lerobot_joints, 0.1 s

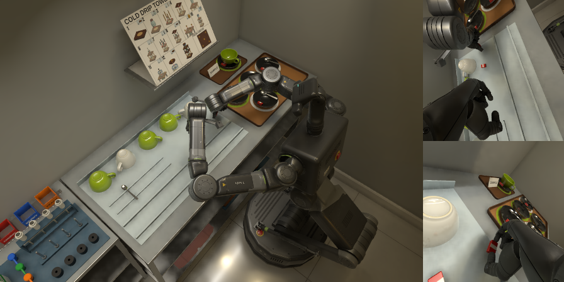R joints 111 -5 -100 65 -104 110 -47, 577 11 40, 0 0 -100, 38 -92 0, 13, tips 17 26 106, 17 65 108, 6 44 69, -10 41 62, -22 40 56. L joints 119 56 -82 102 97 -95 -23, 494 288 156, 1 49 -87, -39 80 44, 13, tips 17 -27 107, 17 -67 108, 6 -43 74, -10 -40 66, -21 -39 60. Torso joints 150. Base. Camera -78 857 1284, 37 -45 -81, -77 -63 0
{"right_j1.pos": 111.4, "right_j2.pos": -5.3, "right_j3.pos": -100.0, "right_j4.pos": 64.8, "right_j5.pos": -103.8, "right_j6.pos": 110.4, "right_j7.pos": -47.4, "right_grip.pos": 14, "right_thumb_x.pos": 17.0, "right_thumb_y.pos": 26.2, "right_thumb_z.pos": 106.3, "right_index_x.pos": 17.4, "right_index_y.pos": 65.3, "right_index_z.pos": 107.7, "right_middle_x.pos": 6.4, "right_middle_y.pos": 43.6, "right_middle_z.pos": 68.8, "right_ring_x.pos": -9.6, "right_ring_y.pos": 40.6, "right_ring_z.pos": 61.6, "right_little_x.pos": -21.6, "right_little_y.pos": 40.0, "right_little_z.pos": 55.8, "left_j1.pos": 118.8, "left_j2.pos": 56.0, "left_j3.pos": -81.9, "left_j4.pos": 102.5, "left_j5.pos": 97.0, "left_j6.pos": -95.4, "left_j7.pos": -22.7, "left_grip.pos": 14, "left_thumb_x.pos": 16.9, "left_thumb_y.pos": -27.0, "left_thumb_z.pos": 106.5, "left_index_x.pos": 17.2, "left_index_y.pos": -67.3, "left_index_z.pos": 107.8, "left_middle_x.pos": 6.5, "left_middle_y.pos": -43.2, "left_middle_z.pos": 74.4, "left_ring_x.pos": -9.6, "left_ring_y.pos": -40.1, "left_ring_z.pos": 66.2, "left_little_x.pos": -21.5, "left_little_y.pos": -39.0, "left_little_z.pos": 59.7, "t1.pos": 149.8, "forward.pos": 0.0, "left.pos": 0.0, "turn_left.pos": 0.0}

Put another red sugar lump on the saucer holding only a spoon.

{"right_j1.pos": 115.6, "right_j2.pos": -0.7, "right_j3.pos": -99.0, "right_j4.pos": 71.9, "right_j5.pos": -102.0, "right_j6.pos": 110.4, "right_j7.pos": -48.0, "right_grip.pos": 11, "right_thumb_x.pos": 17.0, "right_thumb_y.pos": 26.6, "right_thumb_z.pos": 105.6, "right_index_x.pos": 17.5, "right_index_y.pos": 63.4, "right_index_z.pos": 106.8, "right_middle_x.pos": 6.4, "right_middle_y.pos": 43.6, "right_middle_z.pos": 69.1, "right_ring_x.pos": -9.6, "right_ring_y.pos": 40.6, "right_ring_z.pos": 61.5, "right_little_x.pos": -21.4, "right_little_y.pos": 39.9, "right_little_z.pos": 55.6, "left_j1.pos": 118.8, "left_j2.pos": 56.0, "left_j3.pos": -81.9, "left_j4.pos": 102.5, "left_j5.pos": 97.0, "left_j6.pos": -95.3, "left_j7.pos": -22.7, "left_grip.pos": 14, "left_thumb_x.pos": 16.7, "left_thumb_y.pos": -27.1, "left_thumb_z.pos": 105.8, "left_index_x.pos": 17.0, "left_index_y.pos": -67.2, "left_index_z.pos": 107.7, "left_middle_x.pos": 5.7, "left_middle_y.pos": -43.2, "left_middle_z.pos": 74.1, "left_ring_x.pos": -9.7, "left_ring_y.pos": -40.1, "left_ring_z.pos": 65.9, "left_little_x.pos": -21.3, "left_little_y.pos": -38.9, "left_little_z.pos": 59.7, "t1.pos": 149.9, "forward.pos": 0.1, "left.pos": 0.0, "turn_left.pos": 0.0}
